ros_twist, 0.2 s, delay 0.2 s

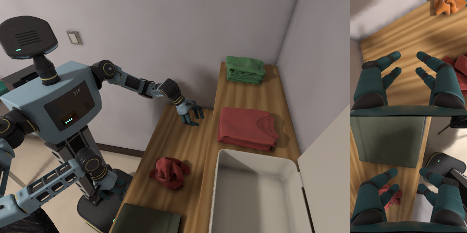R 404 -144 169, 18 4 -98, -92 -36 -18, 40, tips 18 -28 131, 19 28 131, -19 28 131, -19 -28 131. L 547 317 247, 59 16 -79, -10 -96 -27, 29, tips 19 23 131, 19 -23 131, -19 -23 131, -19 23 131. Base. Camera 828 -333 921, -39 63 -67, 87 49 -5

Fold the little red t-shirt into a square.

right_twist: {linear: {x: 0.102, y: 0.085, z: -0.008}, angular: {x: -0.11, y: -0.19, z: 0.62}}
right_gripper: {position: 0.040}
right_thumb: {thumb_x: 0.000, thumb_y: 0.000, thumb_z: 0.000}
right_index: {index_x: 0.000, index_y: 0.000, index_z: 0.000}
right_middle: {middle_x: 0.000, middle_y: 0.000, middle_z: 0.000}
right_ring: {ring_x: 0.000, ring_y: 0.000, ring_z: 0.000}
left_twist: {linear: {x: 0.009, y: -0.042, z: -0.064}, angular: {x: 0.09, y: 0.26, z: -0.33}}
left_gripper: {position: 0.030}
left_thumb: {thumb_x: 0.000, thumb_y: 0.000, thumb_z: 0.000}
left_index: {index_x: 0.000, index_y: 0.000, index_z: 0.000}
left_middle: {middle_x: 0.000, middle_y: 0.000, middle_z: 0.000}
left_ring: {ring_x: 0.000, ring_y: 0.000, ring_z: 0.000}
cmd_vel: {linear: {x: 0.000, y: 0.000}, angular: {z: 0.00}}
